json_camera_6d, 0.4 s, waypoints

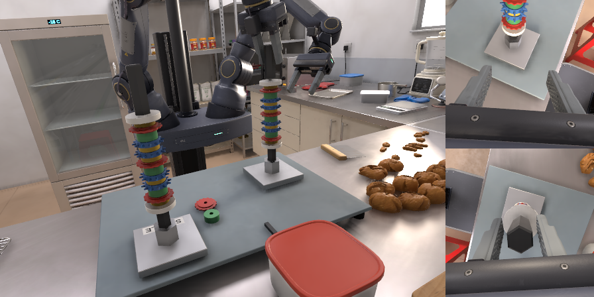R 122 -229 685, 31 79 53, 67 21 -71, 40. L 243 -184 835, -47 87 -17, -66 -22 71, 67. Base. Camera 1213, -8 -93 -36
{"right": {"position": [0.122, -0.229, 0.685], "rotation": [0.675, -0.575, 0.461, 0.669, 0.214, -0.712], "gripper": 0.040}, "left": {"position": [0.243, -0.184, 0.835], "rotation": [-0.585, -0.443, -0.679, -0.664, -0.220, 0.715], "gripper": 0.067}, "base": [0.000, 0.000, 0.000]}

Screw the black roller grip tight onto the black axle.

{"right": {"position": [0.119, -0.227, 0.681], "rotation": [0.732, -0.318, 0.603, 0.675, 0.216, -0.706], "gripper": 0.040}, "left": {"position": [0.243, -0.184, 0.835], "rotation": [-0.585, -0.443, -0.679, -0.664, -0.220, 0.715], "gripper": 0.067}, "base": [0.000, 0.000, 0.000]}
